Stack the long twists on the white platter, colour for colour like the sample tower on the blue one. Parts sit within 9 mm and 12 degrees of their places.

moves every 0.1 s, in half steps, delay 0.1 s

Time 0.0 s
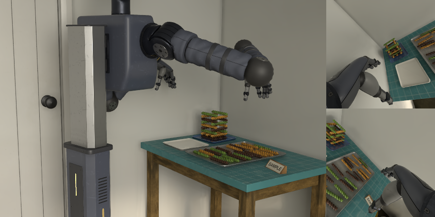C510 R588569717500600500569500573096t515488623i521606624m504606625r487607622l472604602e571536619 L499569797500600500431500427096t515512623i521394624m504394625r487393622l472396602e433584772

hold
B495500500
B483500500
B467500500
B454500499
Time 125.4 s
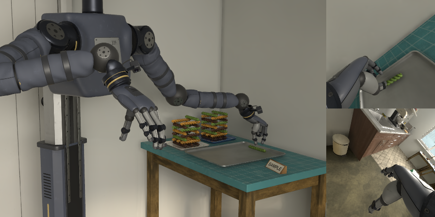C510 R483570525500600500582500443096t515488623i521606624m504606625r487607622l472604602e384536525 L607630772500600500414500449012t515472624i516434626m506456574r490460565l479461560e509571738

L498500498r500500501
L489506493
L483510488
L485514491
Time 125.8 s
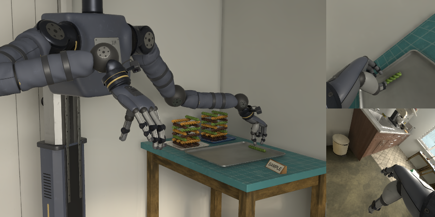C510 R483570525500600500582500443096t515488623i521606624m504606625r487607622l472604602e384536525 L605631771500600500414500449012t515472624i516434626m506456574r490460566l479461560e507573738

L494518497
L500522500t500499501
L502522500t500497501i500504500
L500516500t500496500i500505500
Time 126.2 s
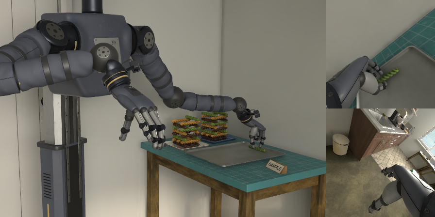C510 R483570525500600500582500443096t515488623i521606624m504606625r487607622l472604602e384536525 L604635771500600500414500449011t515471625i516435626m506456574r490460566l479461560e507573737

Lt500494500i500506500
Lt500495500i500506500
L498500500t500495500i501506500
L500486500t500498499i501504499
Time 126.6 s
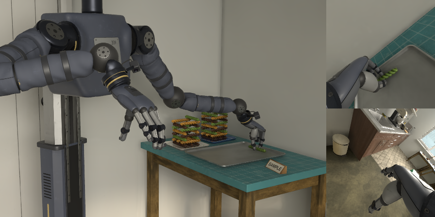C510 R483570524500600500582500443096t515488623i521606624m504606625r487607622l472604602e384536525 L604635771500600500414500449004t515467625i515440627m506456574r490460566l479461560e507574737

L496468500t500493498i501508497m500500498r500499498l500500499
L479446506t501489496i502512495m500500497r500500497l501500497
L455436509t501488496m500500497r500500497
L431432513t502487496i502512496m500500497r500500497l501500497
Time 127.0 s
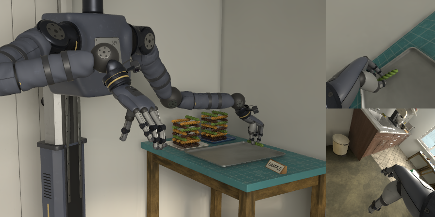C510 R483570525500600500582500443096t515488623i521606624m504606625r487607622l472604602e384536525 L600626772500600500414500449003t515466624i516442625m506456572r490460563l479461557e500574741

L413432517m500500497r500500497
L402434522500498500500m500500497r500500497l500500498
L398438522m500500497r500500497l500500498
L398442520
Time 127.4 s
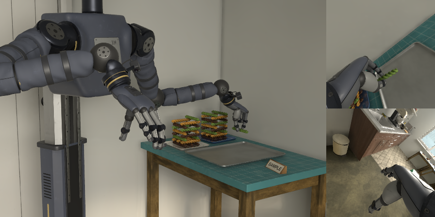C510 R483570525500600500582500443096t515488623i521606624m504606625r487607622l472604602e384536525 L579611776501600500415501448003t515466624i516442626m506456568r490460560l479461555e480575747

L396444521m500500497r500499497l500499498
L394448523
L392452523m500500497l500499498
L390456523
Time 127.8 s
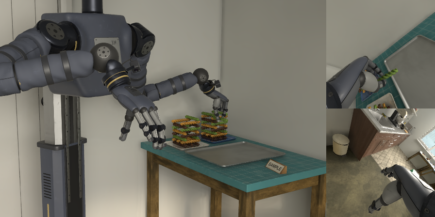C510 R483570525500600500582500443096t515488623i521606624m504606625r487607622l472604602e384536525 L557600781501600501415501448003t515466624i516442626m506456565r490459557l479460552e461574748

L390462523498498502500m500499498r499499499l500499499
L388470523e408478487
L386478524500498500500
L392494523m500500499r500498499l500499499
